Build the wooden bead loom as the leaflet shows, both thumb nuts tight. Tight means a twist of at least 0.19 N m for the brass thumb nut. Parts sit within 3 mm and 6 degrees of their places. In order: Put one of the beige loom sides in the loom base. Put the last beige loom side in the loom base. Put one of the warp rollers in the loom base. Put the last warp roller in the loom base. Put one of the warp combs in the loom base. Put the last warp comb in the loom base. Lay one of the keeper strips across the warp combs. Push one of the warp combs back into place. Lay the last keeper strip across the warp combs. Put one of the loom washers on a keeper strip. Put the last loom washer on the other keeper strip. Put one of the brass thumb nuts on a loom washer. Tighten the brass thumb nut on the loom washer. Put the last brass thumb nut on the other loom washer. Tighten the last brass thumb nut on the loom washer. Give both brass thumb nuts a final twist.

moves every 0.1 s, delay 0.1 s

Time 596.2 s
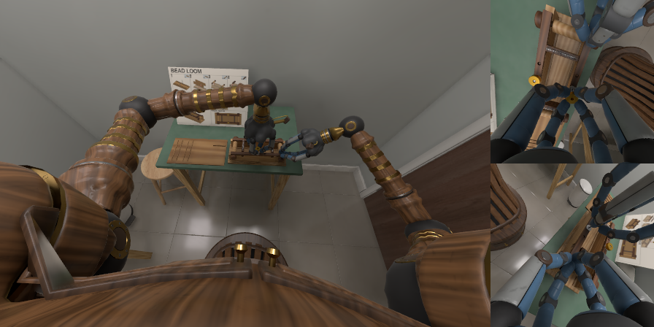C560 R544661358424564503504500600007t500486678i511499678m501513679r494500672e640638263 L513653359500600500587500451020t500519679i520501678m500480679r480500679e411596350

hold
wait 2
L499500499t500491496i489498495r511501495
L499502499
L499504499
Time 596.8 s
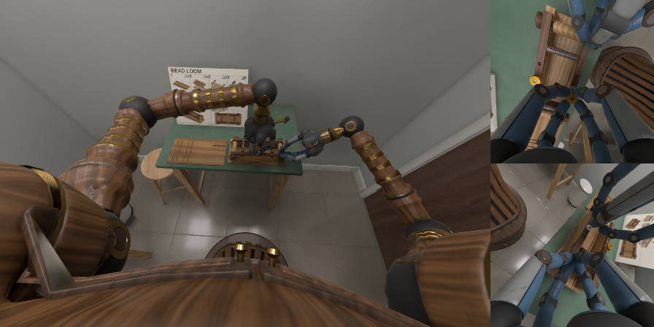C560 R544661358424564504505500600007t500486678i511499678m501513679r494500672e640638263 L513653359500600500587500451020t500519679i520500679m500480679r480500679e411596350

L499505499
L499505499
L499505499i490500495r512499494
L499505499
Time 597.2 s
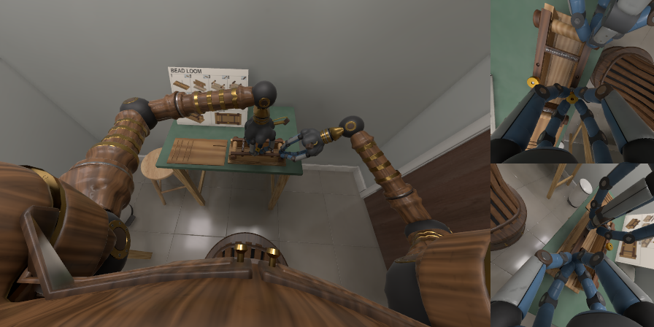C560 R544661358424564504505500600007t500486678i511499678m501513679r494500672e640638263 L513655359500600499587500451020t500519679i519500679m499480679r480501679e411597350

L499504500
L499505500
L498505499
L498504499
